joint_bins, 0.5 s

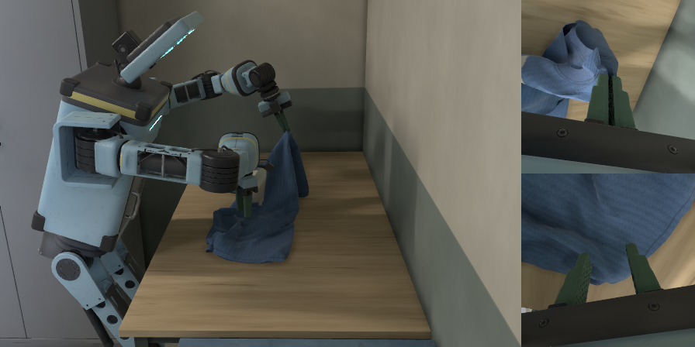R joints 105 18 -96 107 83 -85 60, 401 -25 124, 0 -1 -100, 50 -87 1, 41. L joints 110 59 -76 108 78 -88 -43, 537 314 287, 39 -1 -92, 92 -1 39, 3. Torso joints 458. Base. Camera 529 -1630 831, -4 94 -34, 100 3 -3

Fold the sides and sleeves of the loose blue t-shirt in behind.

129 155 127 123 129 132 30 95 128 128 128 128 128 128 128 5 128 128 128 128
